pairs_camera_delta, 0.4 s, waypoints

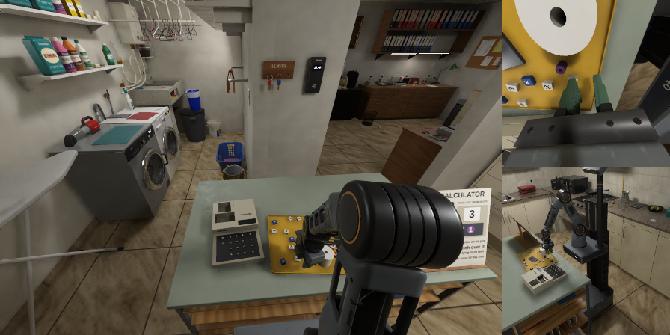R 199 340 644, 0 82 57, 24 55 -80, 24. Base. Camera 702, 0 -82 -57

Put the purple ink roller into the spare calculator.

position x=+10 y=-19 z=+35 rotation rx=-0.2 ry=-9.2 rz=-6.2 | base forward=+0 left=+0 turn_left=+0.0
